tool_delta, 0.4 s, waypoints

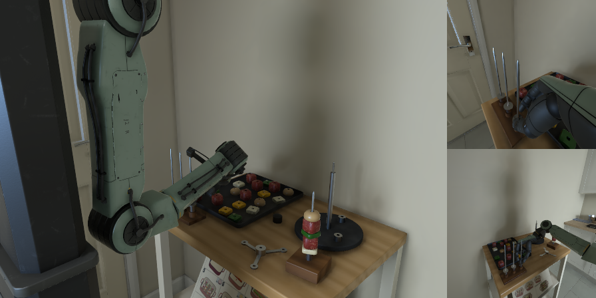R -98 506 1048, -53 84 11, 20 0 98, 7, tips 20 37 148, 21 75 150, 8 53 90, -13 48 80. Base. Camera 584, 0 32 95, 100 1 0

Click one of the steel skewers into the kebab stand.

R501500502500500500499t500502500i500499500m500500500r500500500 B500500500
